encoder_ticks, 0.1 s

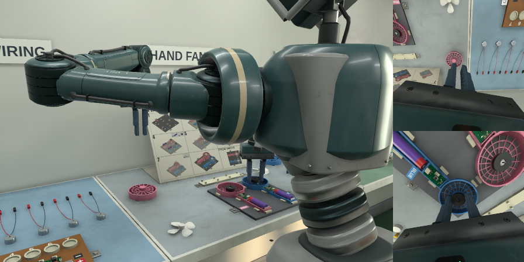R joints 91 25 -112 104 -95 68 -85, 407 -67 38, 0 1 -100, 25 97 1, 31. L joints 106 73 -92 117 100 -99 44, 380 328 232, 1 0 -100, 0 100 0, 12. Torso joints 384. Base. Camera -486 440 417, 93 -30 -21, -31 -95 1
3080,2327,774,3231,973,2825,1077,31,3251,2883,999,3381,3182,920,2552,12,384,0,0,2048

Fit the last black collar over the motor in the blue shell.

3074,2326,770,3225,966,2820,1076,26,3251,2883,999,3380,3182,920,2552,12,384,0,0,2048
